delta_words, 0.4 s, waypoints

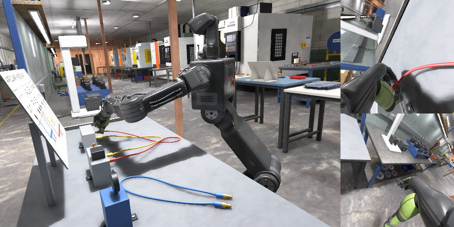R 168 166 1678, 0 100 0, -90 0 44, 96, tips 15 -12 123, 21 106 124, 4 106 125, -13 107 122, -28 104 102. L -411 384 1144, -38 91 -17, 41 0 -91, 2, tips 18 -35 106, 18 -58 108, 6 -45 63, -10 -43 56, -22 -42 50. Base. Camera 420, -2 25 97, 100 7 0

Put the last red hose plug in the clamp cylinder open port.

R right 0 tipaway 0t500500500i500500500m500500500r500500500 L left 3 up 1 near 1 tipaway 0 close 2t502481488i505520486m500500500r499500501l500500500 B500500500
